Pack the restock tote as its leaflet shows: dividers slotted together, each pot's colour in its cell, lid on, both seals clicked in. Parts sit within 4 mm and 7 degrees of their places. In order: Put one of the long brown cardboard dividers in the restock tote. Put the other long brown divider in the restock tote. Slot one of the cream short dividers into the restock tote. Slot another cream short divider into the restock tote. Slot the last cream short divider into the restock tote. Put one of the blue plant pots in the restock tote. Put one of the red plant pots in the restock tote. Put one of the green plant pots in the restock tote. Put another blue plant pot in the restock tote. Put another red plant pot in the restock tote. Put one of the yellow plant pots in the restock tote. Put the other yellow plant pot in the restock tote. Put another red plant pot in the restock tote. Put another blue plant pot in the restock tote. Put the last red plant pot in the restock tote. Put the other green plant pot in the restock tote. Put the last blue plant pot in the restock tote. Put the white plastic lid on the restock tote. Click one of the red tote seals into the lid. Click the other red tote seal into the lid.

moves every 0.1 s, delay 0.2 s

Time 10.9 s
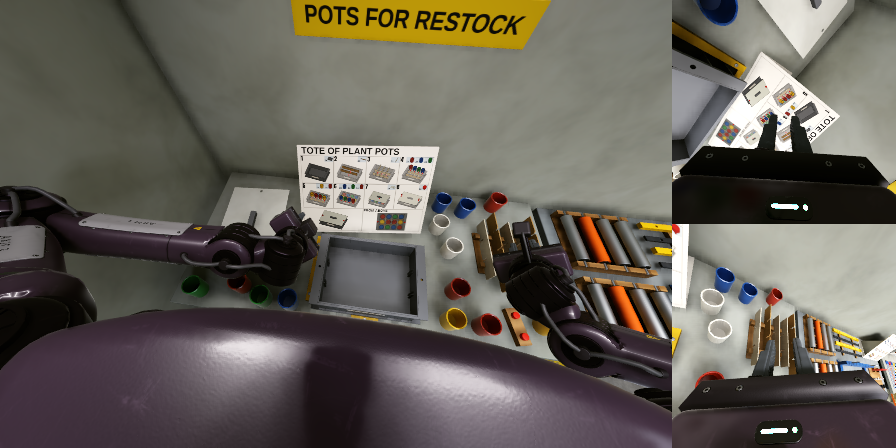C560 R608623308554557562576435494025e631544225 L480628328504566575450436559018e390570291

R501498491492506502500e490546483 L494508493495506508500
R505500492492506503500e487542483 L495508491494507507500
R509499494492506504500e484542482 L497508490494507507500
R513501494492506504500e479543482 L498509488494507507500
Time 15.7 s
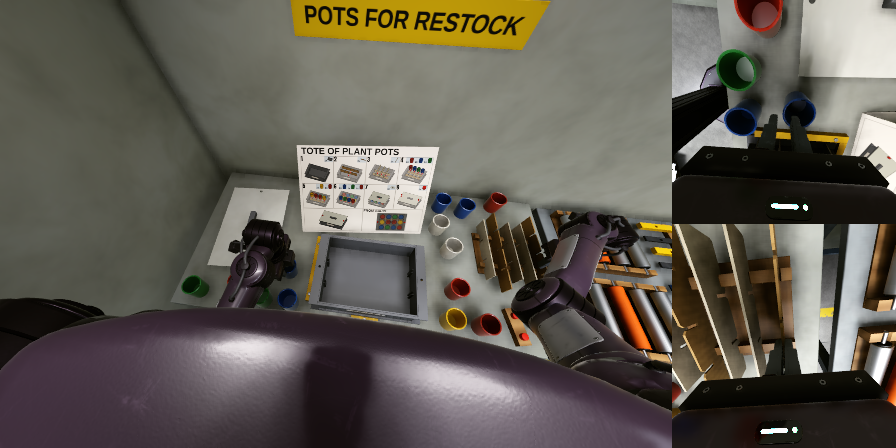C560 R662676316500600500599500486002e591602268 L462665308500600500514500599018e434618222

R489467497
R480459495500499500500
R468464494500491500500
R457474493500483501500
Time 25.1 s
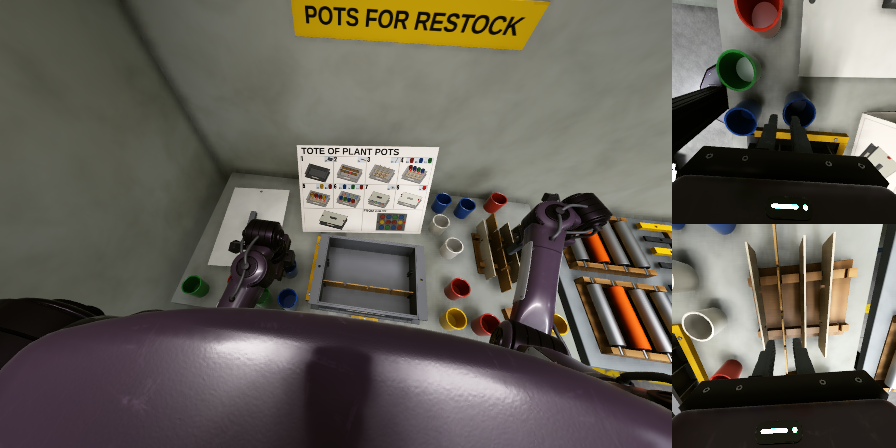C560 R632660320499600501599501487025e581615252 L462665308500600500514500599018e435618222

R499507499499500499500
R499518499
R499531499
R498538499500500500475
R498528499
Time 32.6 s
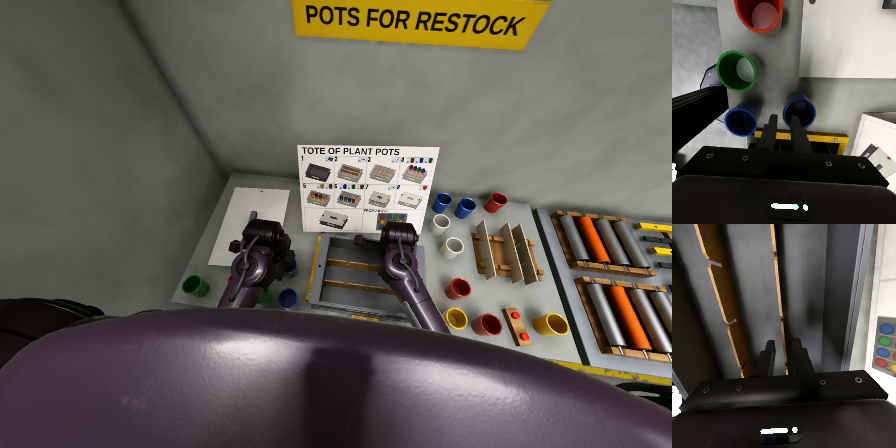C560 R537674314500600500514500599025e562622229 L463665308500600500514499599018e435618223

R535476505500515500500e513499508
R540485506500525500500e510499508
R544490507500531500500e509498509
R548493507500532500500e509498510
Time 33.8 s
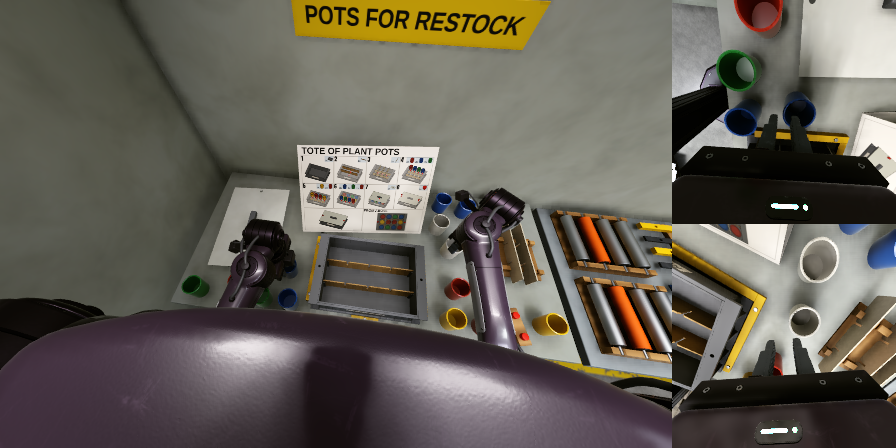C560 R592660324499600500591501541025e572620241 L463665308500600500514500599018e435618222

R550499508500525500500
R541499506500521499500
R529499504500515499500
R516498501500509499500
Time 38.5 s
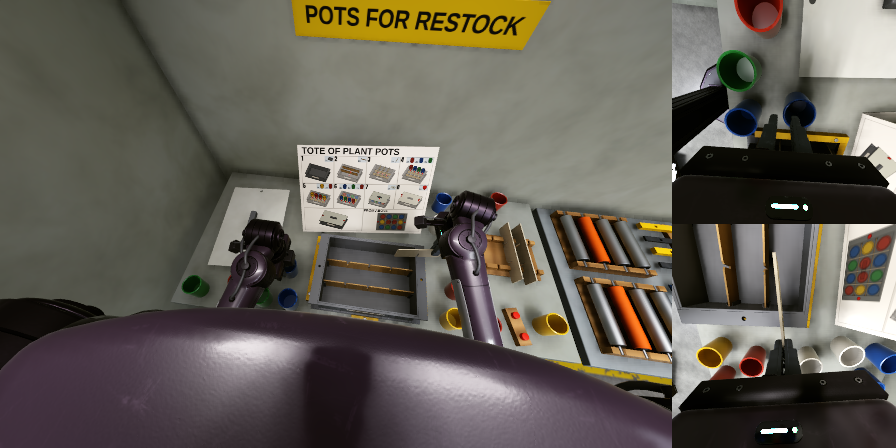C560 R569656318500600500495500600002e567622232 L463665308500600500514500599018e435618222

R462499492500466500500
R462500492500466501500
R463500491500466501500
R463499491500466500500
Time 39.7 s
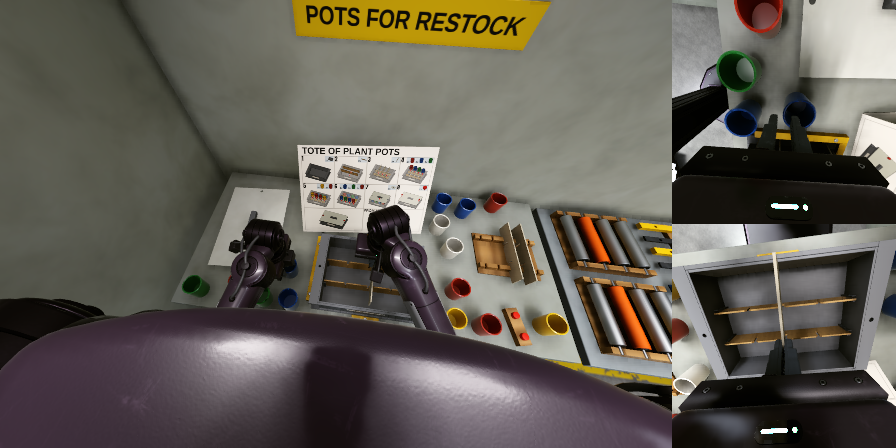C560 R526656310500600500401500514002e559622228 L463665308500600500514500599018e435618223

hold
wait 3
R502500499
hold
hold
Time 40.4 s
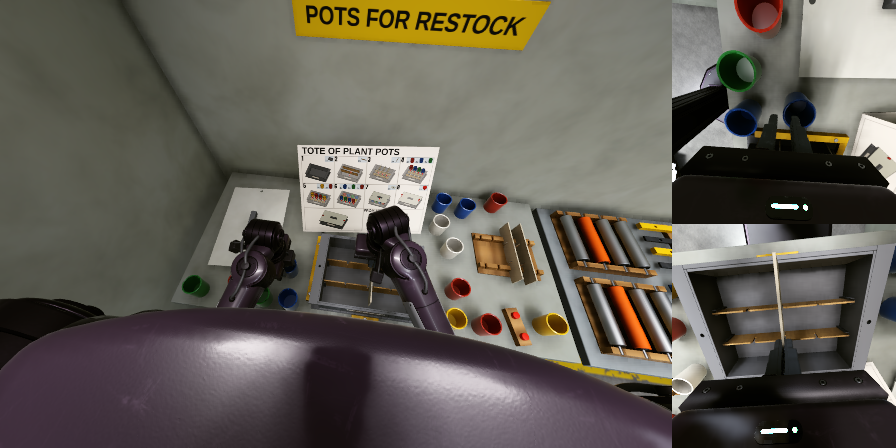C560 R526656309500600500401500514002e558622227 L463665308500600500514500599018e435618223

R500499499
hold
R500499499503500499500
R499499498508500498500
R498502497509500499500
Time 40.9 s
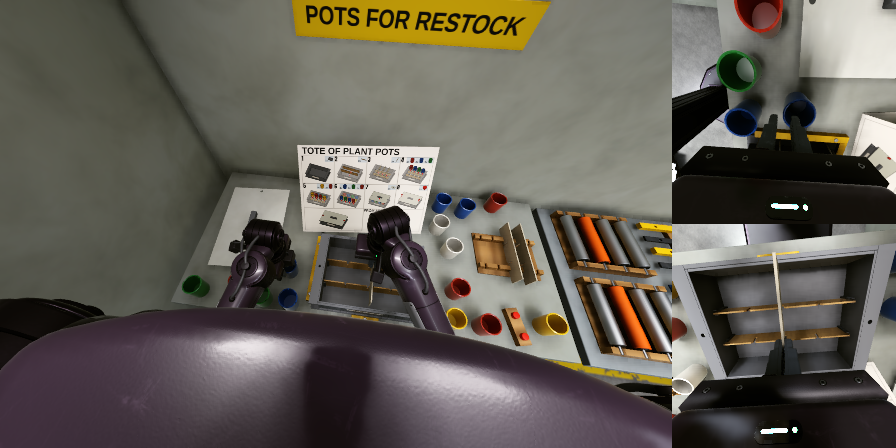C560 R526656309500600500401500514002e558622227 L463665308500600500514500599018e435618223

R499508498
R500510498
R499507496
R499505496499500500500
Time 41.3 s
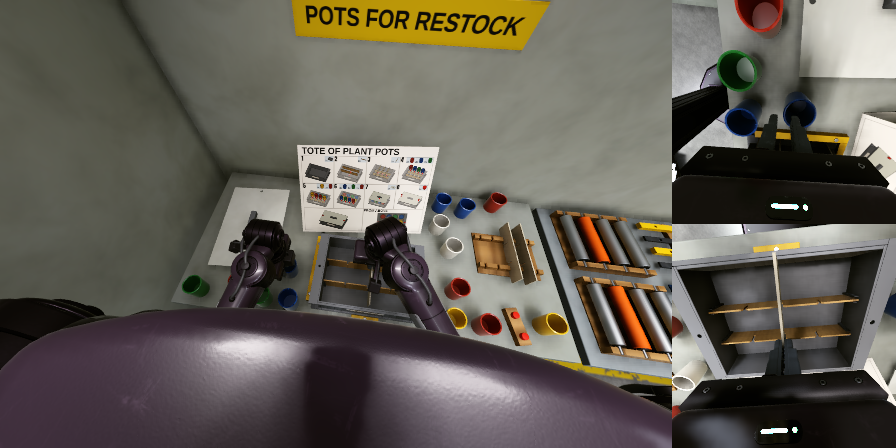C559 R526658309501600509401500514002e564622225 L463665309500600501514499599018e435618223

R500507499496500500500
R500511500494500501500
R500514501494500501500
R501518501496500500500
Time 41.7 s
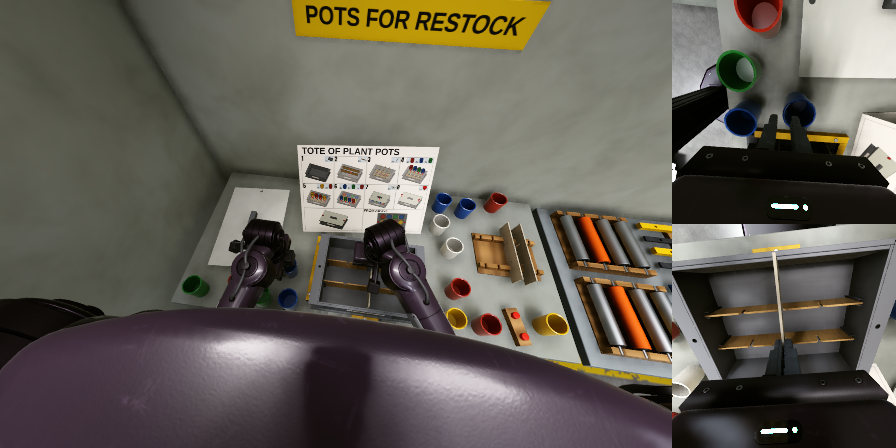C560 R526662308501600505401500514002e563622224 L463665308500600500514500599018e435618223

R501521501
R501522500
R500522499
R500518499
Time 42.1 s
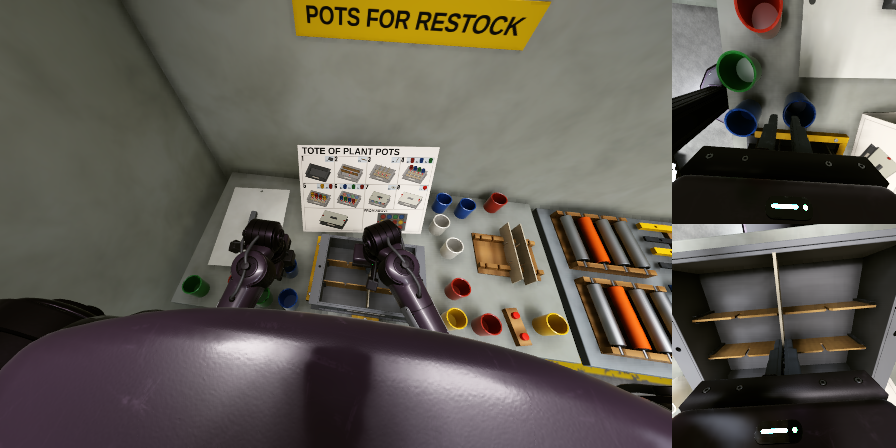C560 R526670309501600500401501514002e559622225 L463665308500600500514500599018e435618223

R500513499
R501507499
R501503499
hold
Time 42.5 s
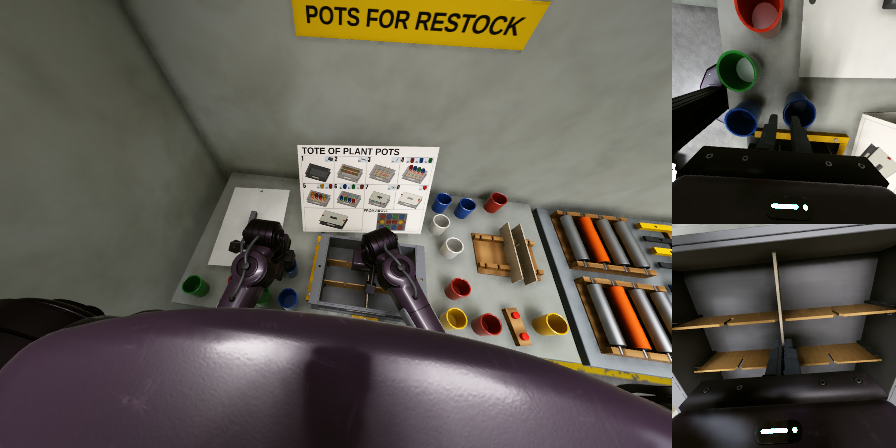C560 R526678309501600500401501514002e560622225 L463665308500600500514500599018e435618223

hold
hold
R500501499500500500523
hold
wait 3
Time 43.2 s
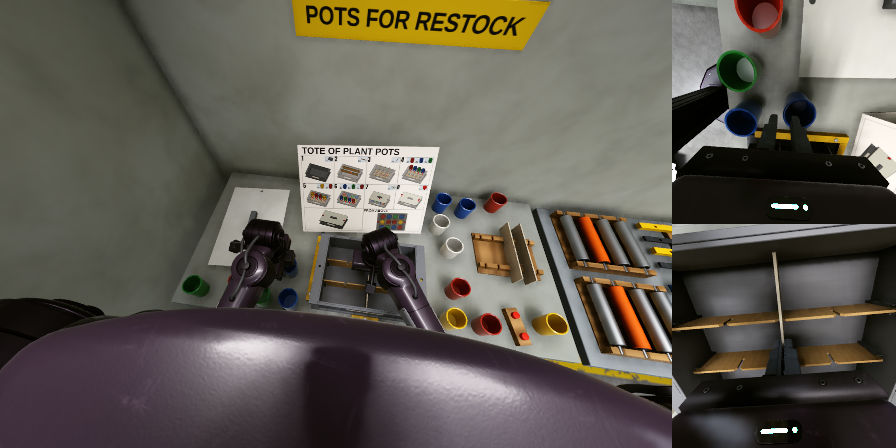C559 R526678309500600500401500514002e559622225 L463665309500600500514500599018e435618223

hold
R501494499
R502487499
R509477500
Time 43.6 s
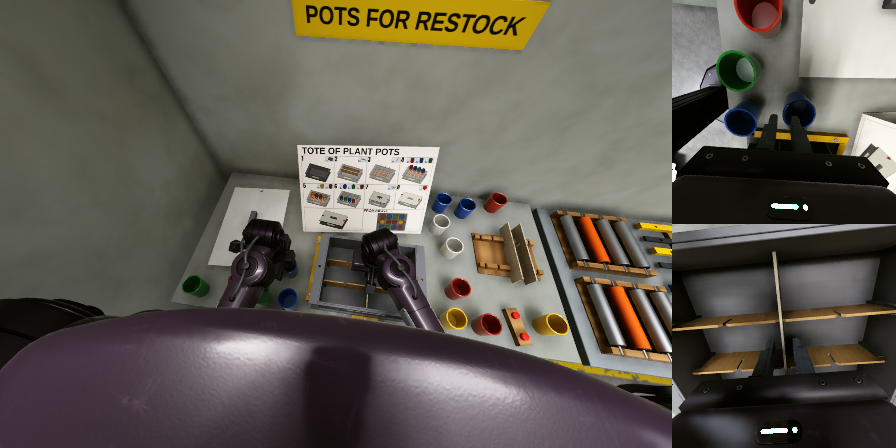C560 R526678309501600500401501514025e559622225 L463665309500600500514500599018e435618223

R520468501
R529468503500505500500
R531477503500513500500e501500499
R530487503500521500500e504500501
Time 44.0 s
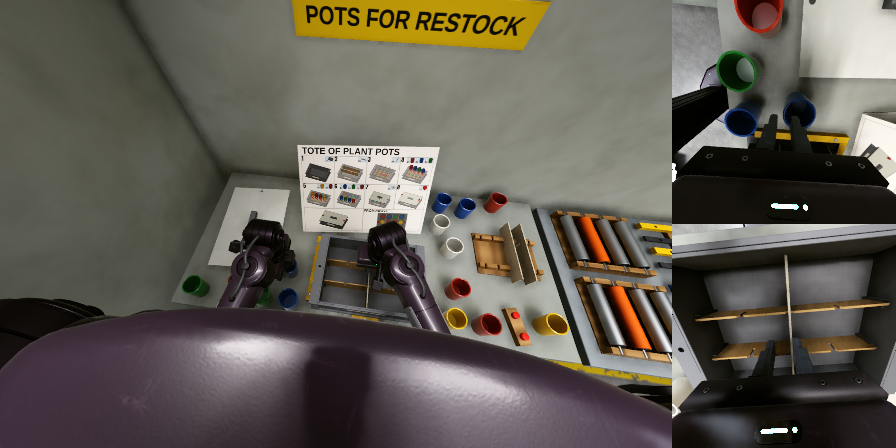C560 R530669310500600500401500514025e559622224 L463665308500600500514500599018e435618223

R529492503500529500500e505500502
R530494503500533500500e506500502
R533495503500534500500e507500503
R538496504500534500500
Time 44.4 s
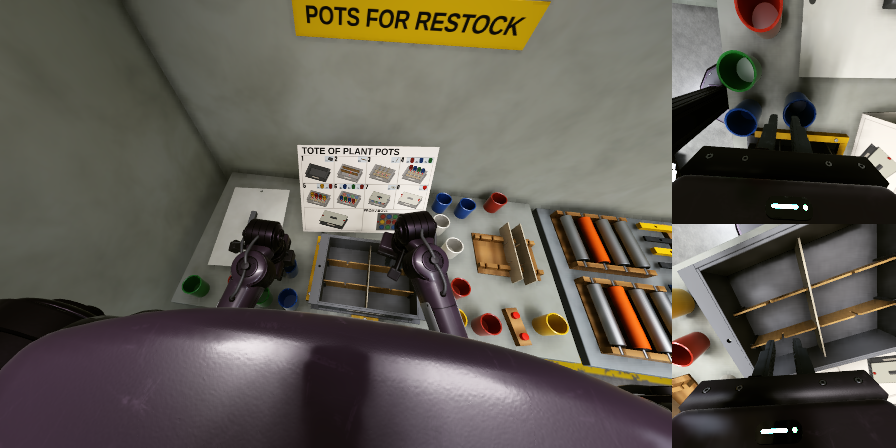C560 R543662311500600500410500543025e560622223 L463665309500600500514500599018e435618223

R543498505500534500500
R545499505500534500500
R547499505500535500500
R548499505500534499500
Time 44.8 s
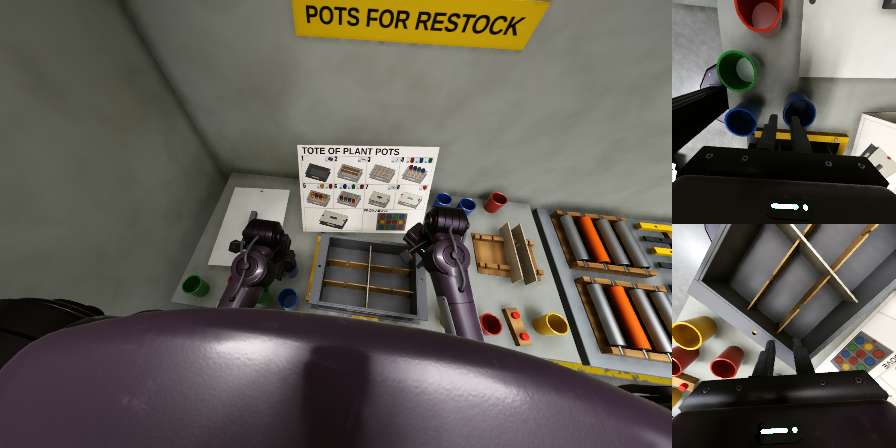C560 R563660314499600500449500586025e562622226 L463665309500600500514499599018e435618223

R549500506500534499500
R549500506500534500500
R548499505500534500500
R548499505500534499500
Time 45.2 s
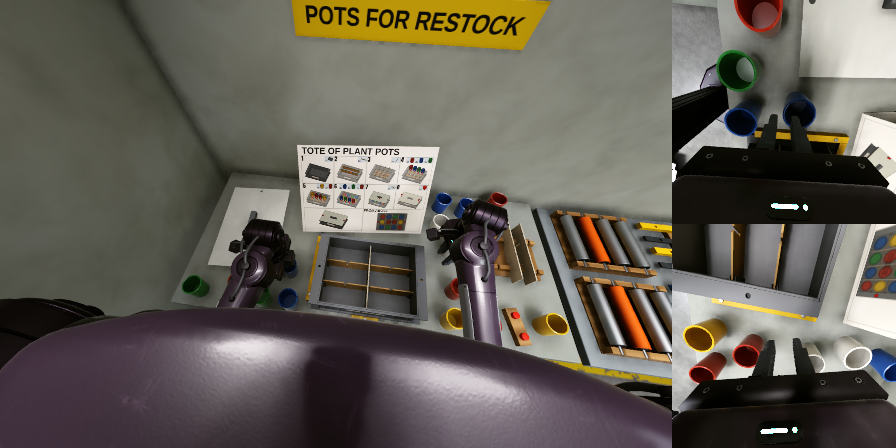C560 R581660316500600500493500600025e564622230 L463665308500600500514500599018e435618223

R548499505500534499500
R548499506500534500500
R548499506500534500500e521492525
R548499505500534499500
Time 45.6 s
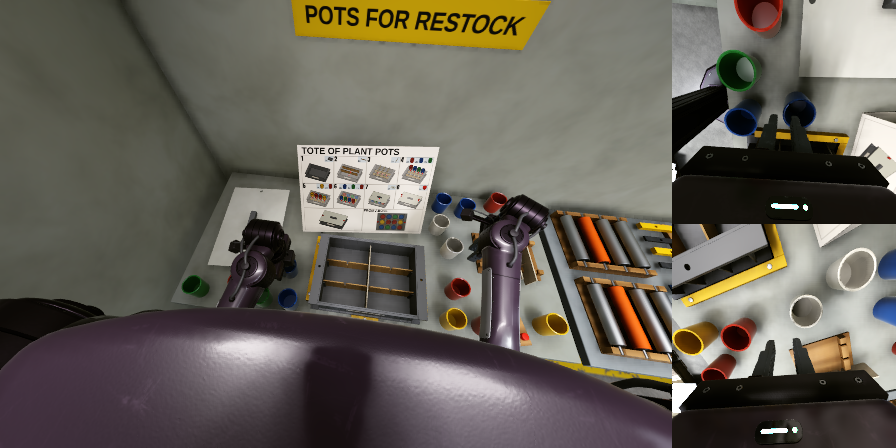C560 R603660319500600500544500590025e569621238 L463665308500600500514500599018e435618222

R549499505500534499500
R548498505500534499500
R547498505500534500500
R547499505500533500500
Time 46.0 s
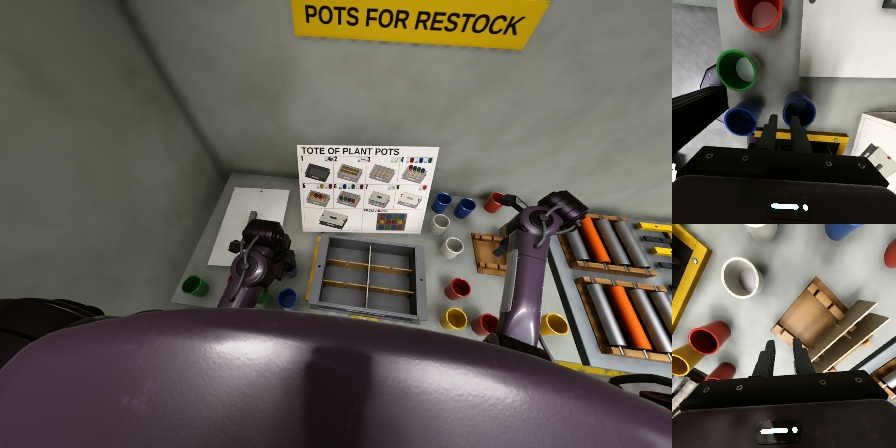C560 R624660322499600500584500555025e577617249 L463665308500600500514499599018e435618222

R546499505500533499500
R538498505500528499500
R526498503500519499500
R514498501500510499500
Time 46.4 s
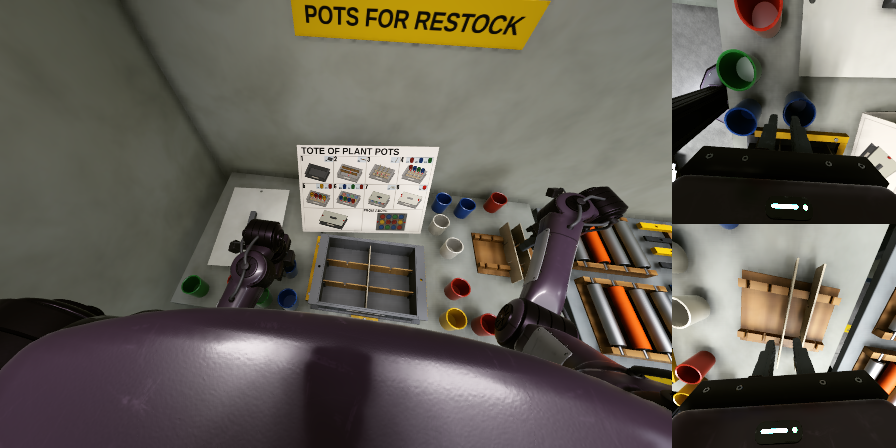C560 R645660324499600500600501506025e586609262 L462665308500600500514499599018e434618222

hold
hold
R498499499500500500500
hold
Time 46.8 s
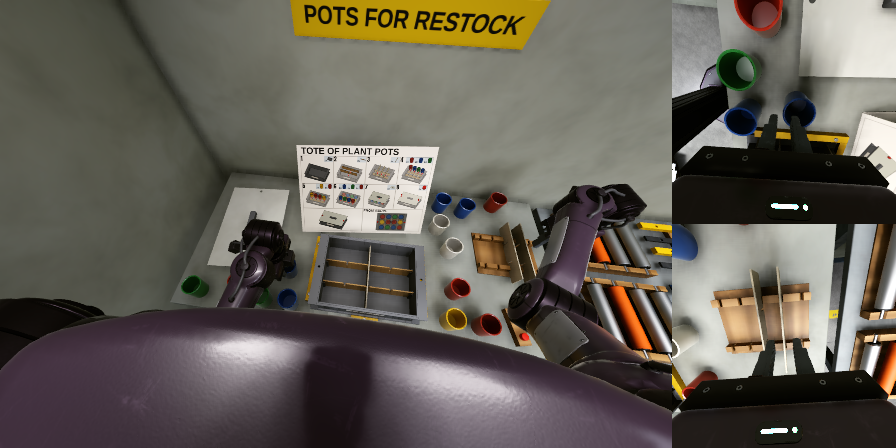C560 R653660325500600500599500487025e589603267 L462665308500600500514499599018e434618222

hold
hold
hold
R498498499
R497498499
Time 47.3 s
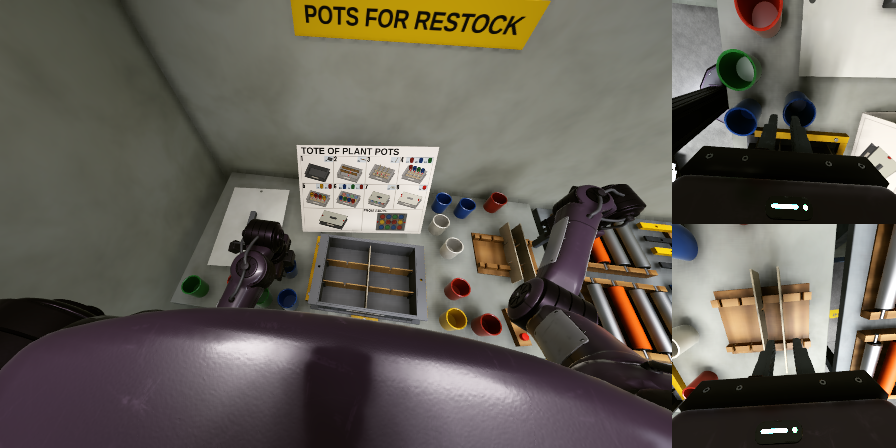C560 R653660325499600500599501487025e589603267 L462665308500600500514500599018e434618222

R498498499
hold
hold
R499507498
R499518498501501499500
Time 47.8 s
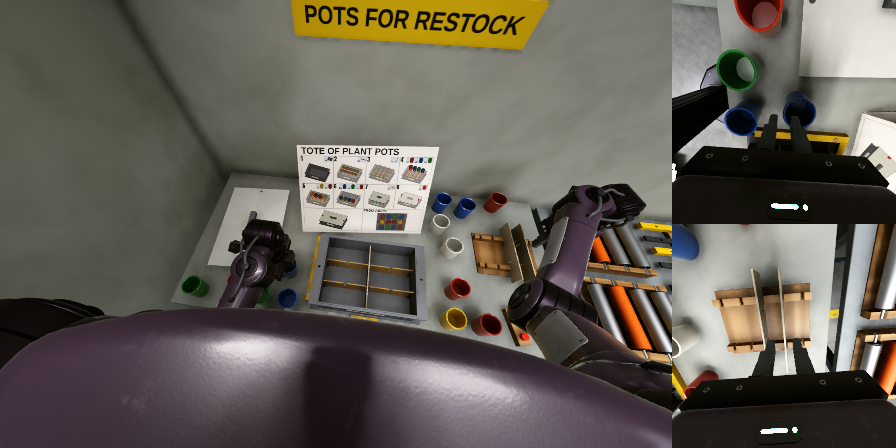C560 R653660325499600500599501487025e589604267 L462665308500600500514500599018e434618222

R498531498
R499538498500501499475e495494512
R498528499
R498512499
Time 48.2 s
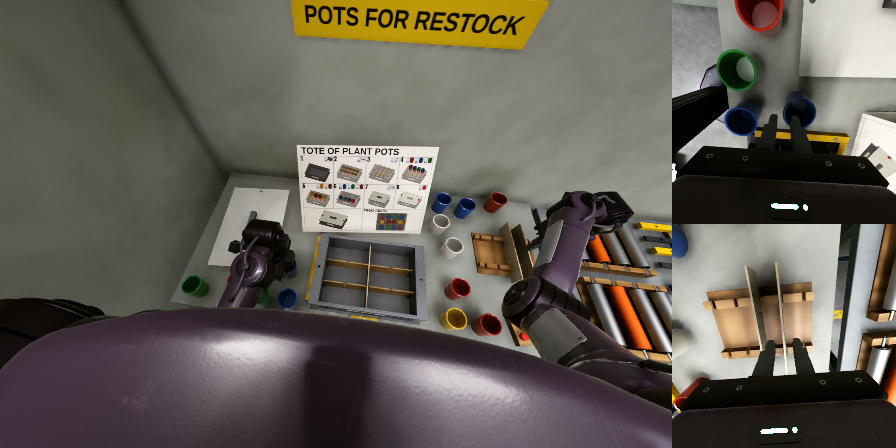C560 R653668325500600501599500486025e587604269 L462665308500600500514500599018e434618222

hold
hold
R499498499
hold
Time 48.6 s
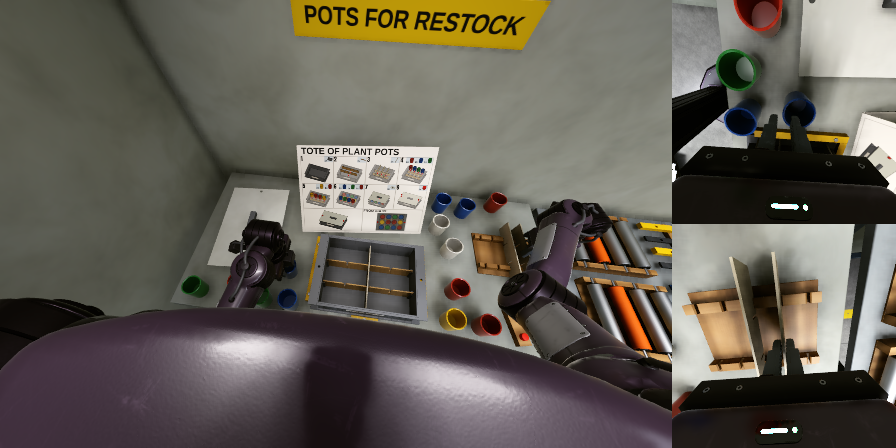C560 R653677325501600500599500485002e586603271 L462665308500600500514500599018e434618222

hold
hold
hold
R498490498
R496480498
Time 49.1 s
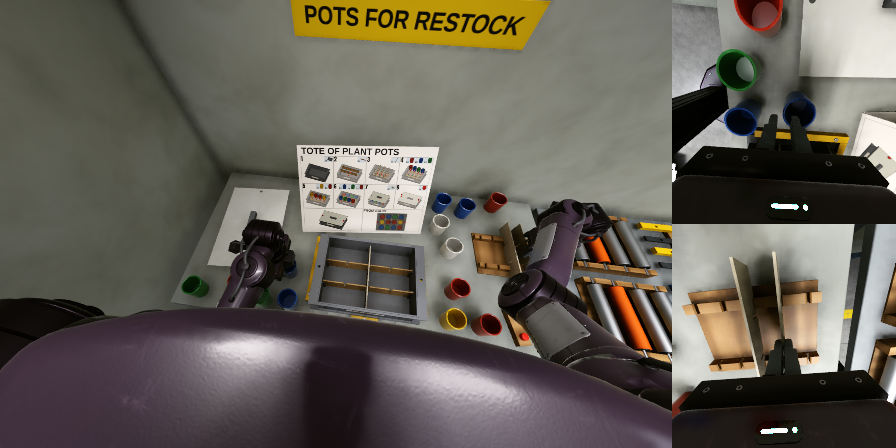C560 R653676325501600500599499485002e586603271 L462665308500600500514500599018e434618222

R487469497
R477463495500498500500
R470469494500492501500
R468479494499484501500
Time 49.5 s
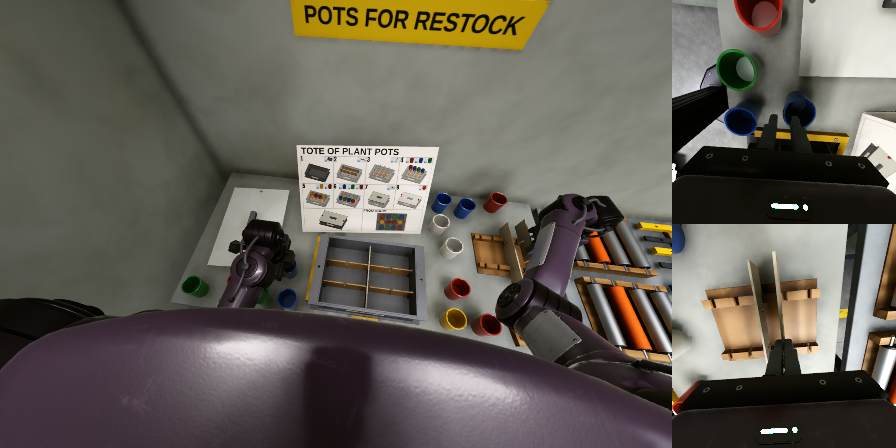C560 R649667324501600501599499486002e585605268 L462665308500600500514500599018e434618222

R471487494499475501500
R473492495500468500500
R472494495500466500500
R470494494500466500500
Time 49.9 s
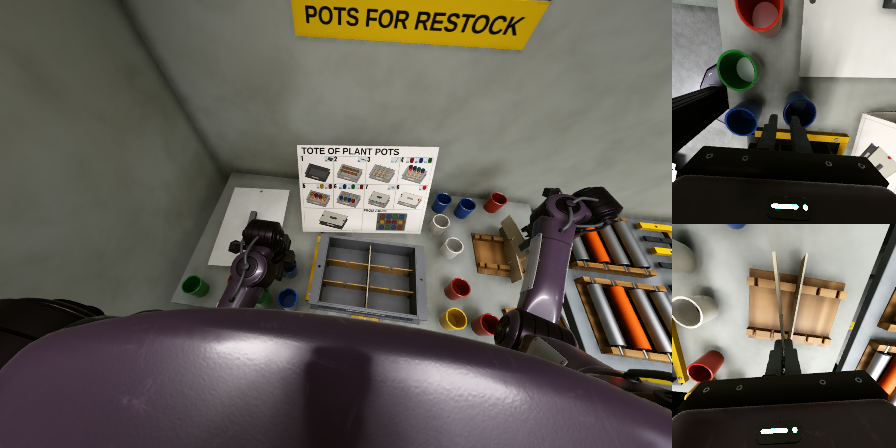C560 R637658322500600500599499515002e584612257 L463665308500600500514500599018e435618222

R466495493500465501500e490509482
R463497493500465500500
R460499493500466500500
R458499493500466500500
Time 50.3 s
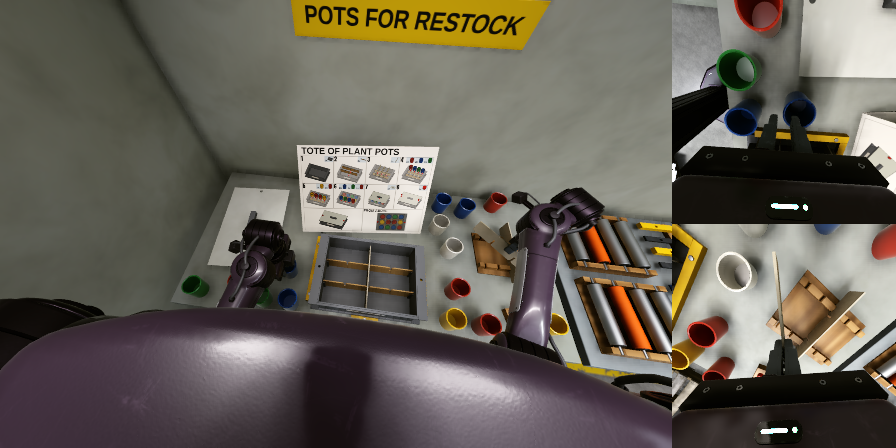C560 R623656320500600500577500564002e579617248 L463665308500600500514500599018e435618222

R458499492500466500500
R457500492500465500500
R457500492500465500500
R458499492500466500500e489502484
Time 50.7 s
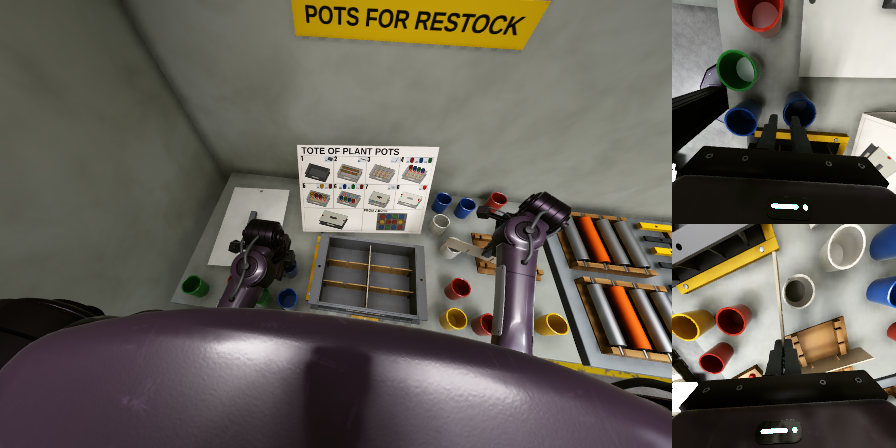C560 R605656317501600501535499594002e572620238 L463665308500600500514500599018e435618222

R458499492500466501500
R458499492500466501500
R457500493500466500500
R457500493500466500500
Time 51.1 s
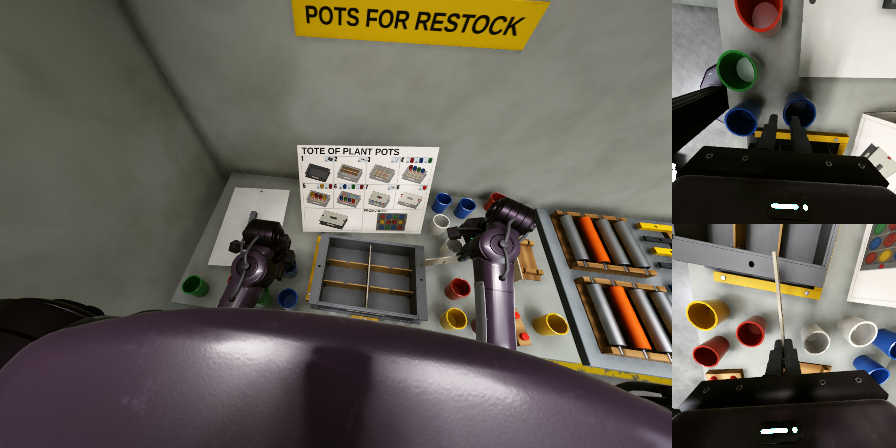C560 R587656314500600501482499598002e566622230 L463665308500600500514500599018e435618222

R458499492500466500500
R458499492500466500500
R458500492500466500500
R458500492500466501500e497500494
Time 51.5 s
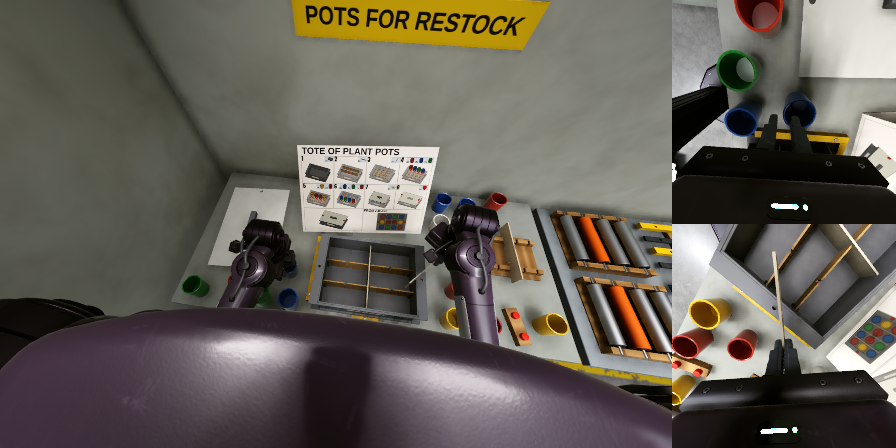C560 R568656311500600500435500576002e562622224 L463665308500600500514500599018e435618223

R459499493500466501500e498500497
R462499493500469500500e492500498
R471500494500476500500e488500498
R481500496500485500500e491500499
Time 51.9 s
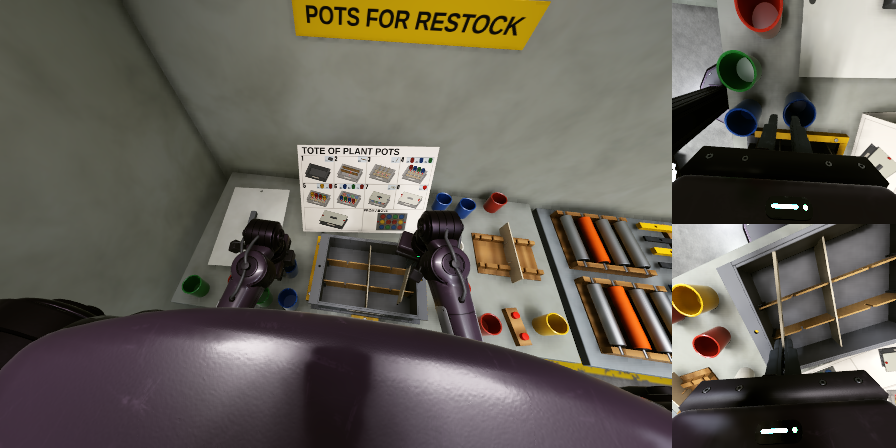C560 R550656308500600500406500533002e561622221 L463665309500600500514500599018e435618223

R491499498500493501500e495500500
Re498500501
R501500499
hold
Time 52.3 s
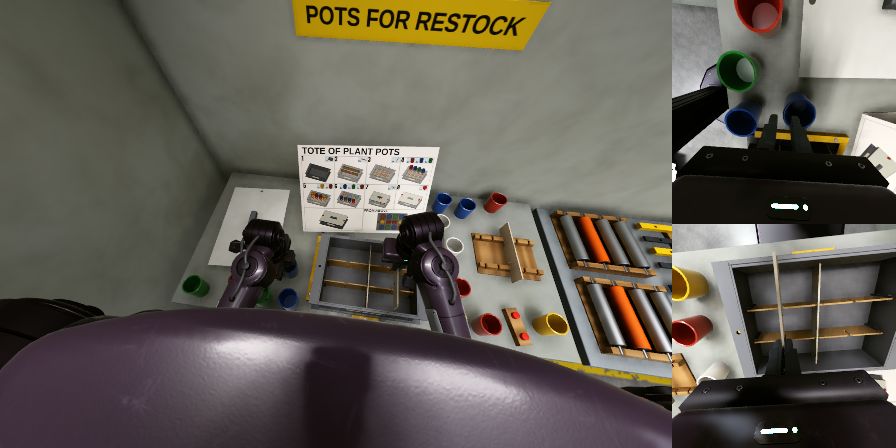C560 R543656307500600500401500513002e558622220 L463665309500600500514500599018e435618223

hold
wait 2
R501500499
hold
hold
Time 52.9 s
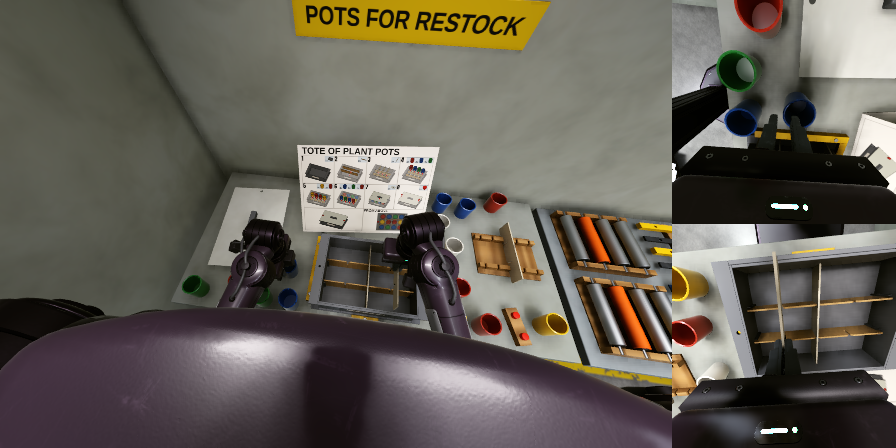C560 R543656307500600500401500514002e558622220 L463665309500600500514500599018e435618223

hold
R500499498505500499500
R499500498509500498500
R499505498507500499500
R500510498
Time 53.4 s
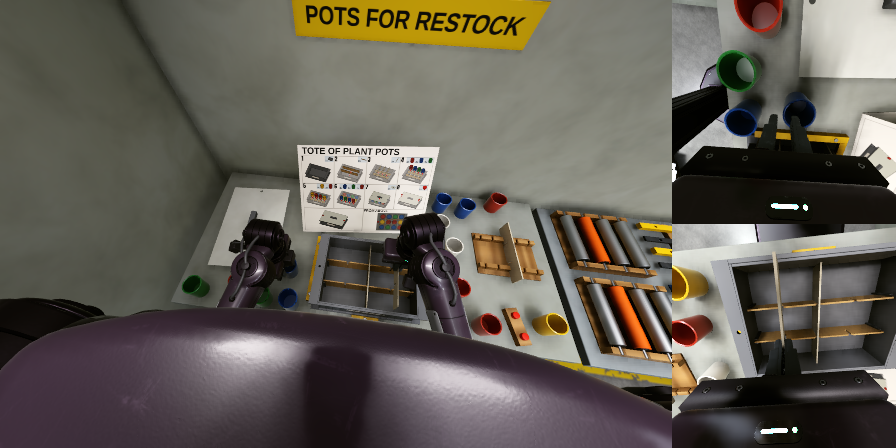C560 R543656307500600503401500514002e559621218 L463665308500600500514500599018e435618222

R500509497
R499505497
R499506498497500500500
R500509499494500501500
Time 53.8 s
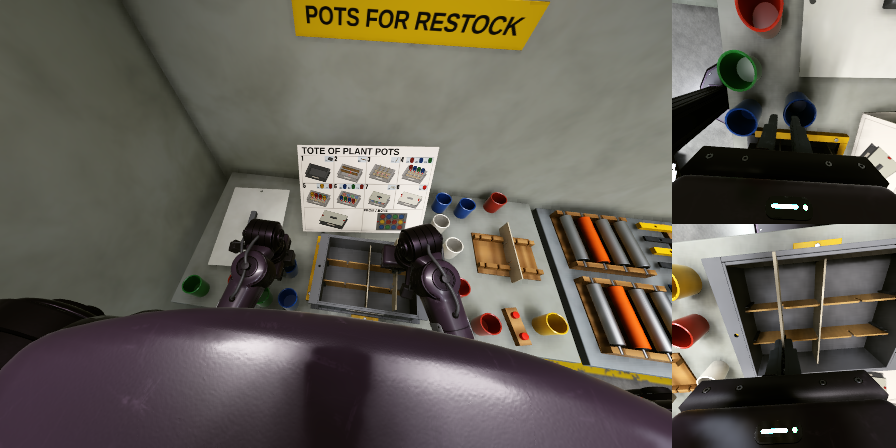C559 R543660306501600509401500514002e562621215 L463665309500600500514500599018e435618223

R500513500494500501500
R500516501495500500500e489502508
R501519501
R500521501
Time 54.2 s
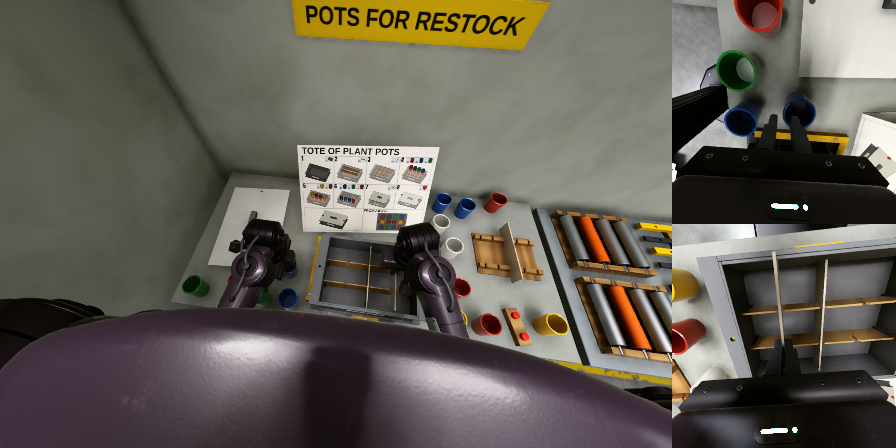C560 R542664306500600502401500514002e559621217 L463665309500600500514500599018e435618223

R501522500
R501520499
R500516499
R499511499
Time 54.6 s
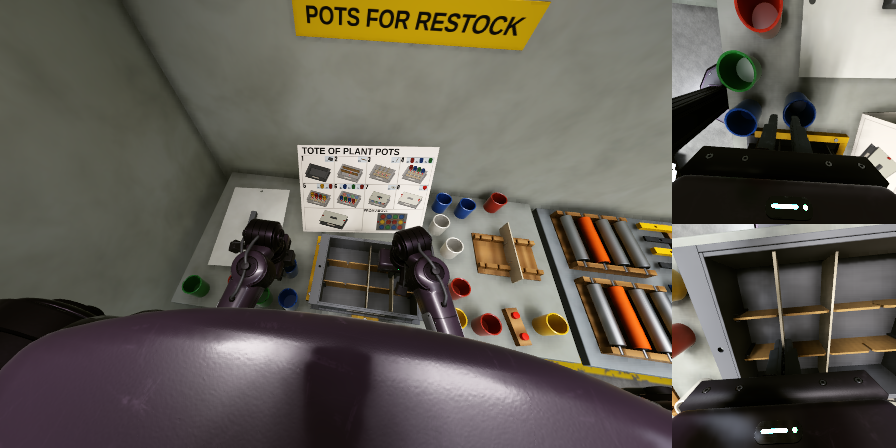C559 R543673307501600500401501514002e558621218 L463665309500600500514499599018e435618223

hold
R500501499
hold
hold
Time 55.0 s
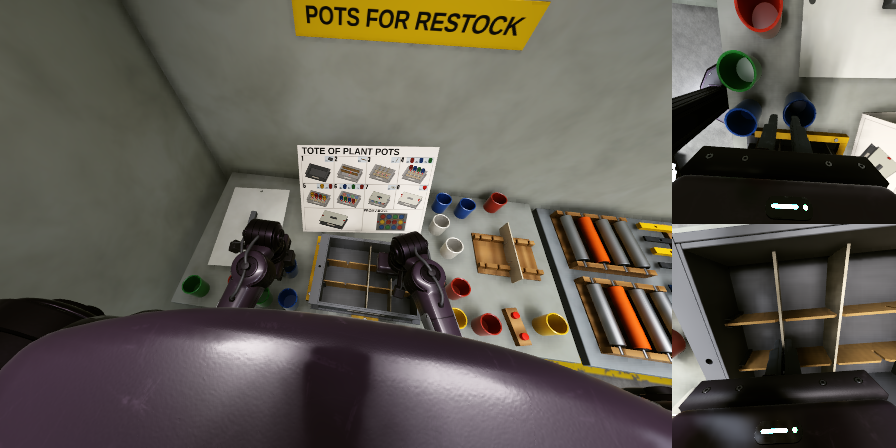C560 R543678307501600500401501514002e559621218 L463665309500600500514500599018e435618223

R500500499500500500523
hold
hold
hold
hold
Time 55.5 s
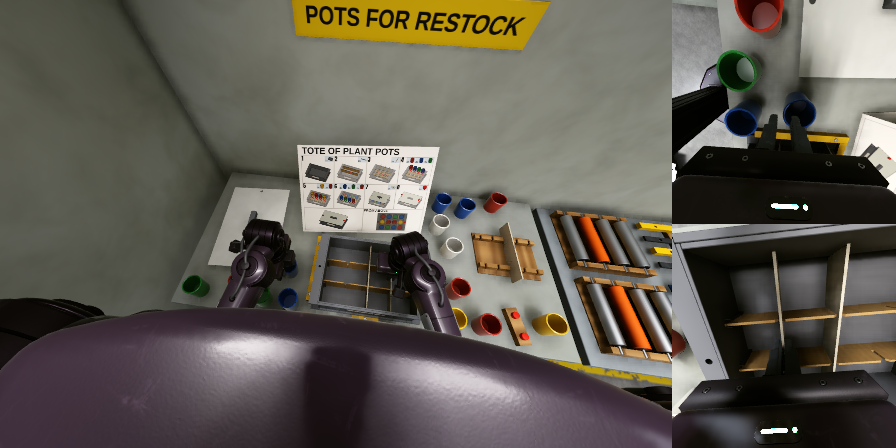C559 R543678307501600500401501514016e559621218 L463665309500600500514500599018e435618223

hold
R501495499
R502487499
R508477501
